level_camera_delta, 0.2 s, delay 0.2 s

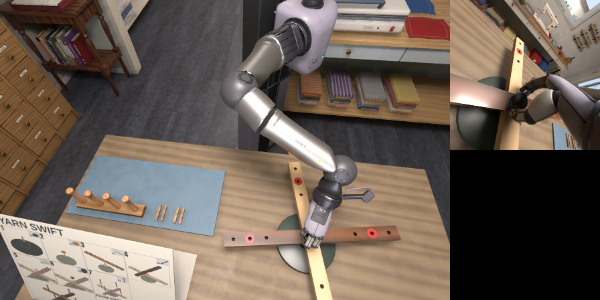R 201 660 175, 0 100 1, -46 1 -89, 40, tips 13 13 104, 20 65 106, 6 65 105, -9 34 55. Base. Camera 756, -4 83 56, 100 5 0

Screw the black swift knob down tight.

R501500501499387499499t501499500i500500500m500500500r500500500 B500500500
